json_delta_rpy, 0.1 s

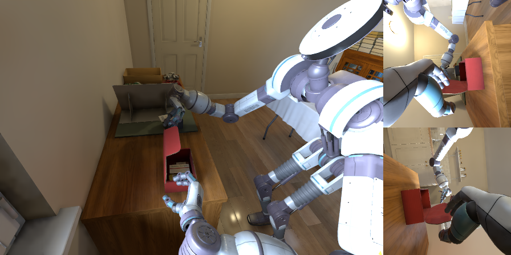R 742 -195 172, 56 65 -51, -51 76 41, 52, tips 21 22 154, 30 94 155, 6 95 154. L 740 234 167, 61 -67 -43, 64 73 -24, 52, tips 22 -22 153, 30 -94 154, 6 -94 154. Base. Camera 752 654 726, -13 -82 -56, -99 13 4

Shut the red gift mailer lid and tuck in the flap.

{"right": {"position": {"x": 1.7, "y": 4.6, "z": -3.1}, "rotation": {"roll": -0.9, "pitch": -2.4, "yaw": 1.7}}, "left": {"position": {"x": 2.3, "y": -5.3, "z": -1.1}, "grip": 0.44}}
